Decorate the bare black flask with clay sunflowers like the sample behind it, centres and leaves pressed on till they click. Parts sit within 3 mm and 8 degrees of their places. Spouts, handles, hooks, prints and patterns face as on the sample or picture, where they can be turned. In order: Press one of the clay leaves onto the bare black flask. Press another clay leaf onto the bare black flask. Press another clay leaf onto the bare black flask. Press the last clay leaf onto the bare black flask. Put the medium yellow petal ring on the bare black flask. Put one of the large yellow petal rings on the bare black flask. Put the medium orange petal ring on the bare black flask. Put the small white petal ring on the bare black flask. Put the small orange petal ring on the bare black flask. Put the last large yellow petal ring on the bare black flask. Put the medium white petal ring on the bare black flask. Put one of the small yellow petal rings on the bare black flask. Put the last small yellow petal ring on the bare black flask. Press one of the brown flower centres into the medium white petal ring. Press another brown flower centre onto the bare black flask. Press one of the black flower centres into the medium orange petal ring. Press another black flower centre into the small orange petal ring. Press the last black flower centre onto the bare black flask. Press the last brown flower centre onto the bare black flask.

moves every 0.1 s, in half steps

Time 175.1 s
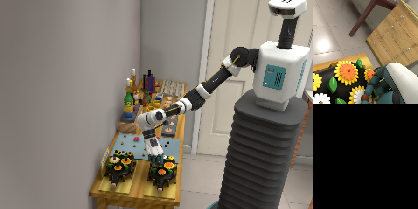C526 R508728542500600500543500410003t518534606i518558608m506544563r490542556l478542551e558671609

Rt500501500i500499500
Rt500499500i500501500
Rt500496501i499503500
Ri500503500
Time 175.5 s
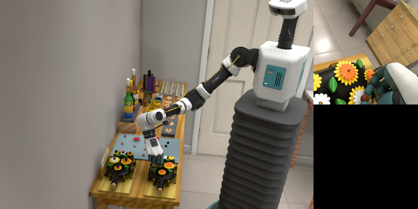C526 R508728542500600500543500410005t518532607i518560608m506544563r490542556l478542551e558671609

Rt500497500
Rt500500499i500502500m500499504r500500503l501498502
Rm500500506r500499504l500499503
Rm500500507r501497505l501498506
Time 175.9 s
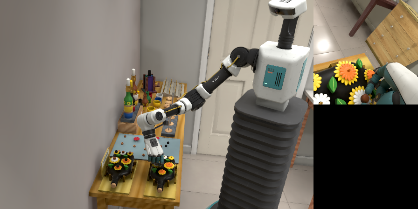C526 R508728542500600500543500410009t518530607i518562608m506544565r490542558l478541552e558671609

R504488500i500501500m500500506r500499505l500500504
R504482500t499505500i500495500m500500506r500499506l501499505
R502478500
R502482500t500504500i500495500m500500502
